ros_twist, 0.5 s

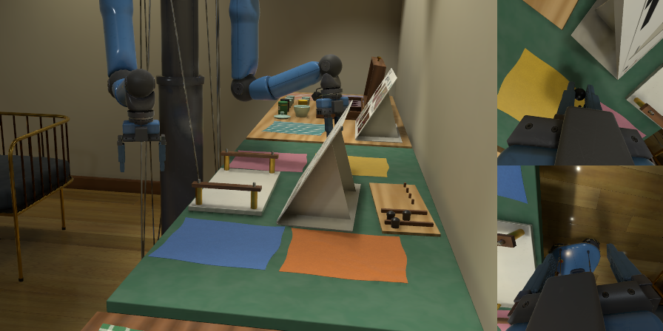R 527 -142 915, 0 0 -100, 0 -100 0, 94. L 300 465 936, 16 7 -99, 14 -99 -4, 21. Base. Camera 2116 -130 1338, -95 17 -26, 17 99 2

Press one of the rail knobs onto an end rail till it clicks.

right_twist: {linear: {x: 0.000, y: 0.000, z: 0.000}, angular: {x: 0.00, y: 0.00, z: 0.00}}
right_gripper: {position: 0.094}
left_twist: {linear: {x: 0.026, y: -0.188, z: 0.030}, angular: {x: 0.22, y: 0.16, z: 0.47}}
left_gripper: {position: 0.000}
cmd_vel: {linear: {x: 0.000, y: 0.000}, angular: {z: 0.000}}
